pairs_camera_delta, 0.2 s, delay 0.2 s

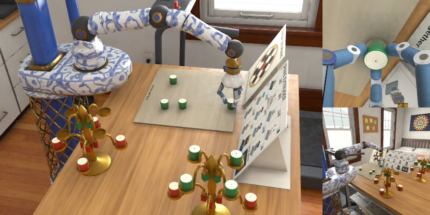R 302 -25 1738, 6 81 58, 94 14 -30, 32, tips 0 -24 147, 20 13 147, -21 12 146. Base. Camera 1050, -6 -81 -58

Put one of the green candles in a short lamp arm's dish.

position x=-50 y=-22 z=-45 rotation rx=+0.0 ry=-0.1 rz=-0.2 grip=-15 thumb thumb_x=+0 thumb_y=+6 thumb_z=-2 index index_x=-7 index_y=-5 index_z=-3 middle middle_x=+6 middle_y=-4 middle_z=-3
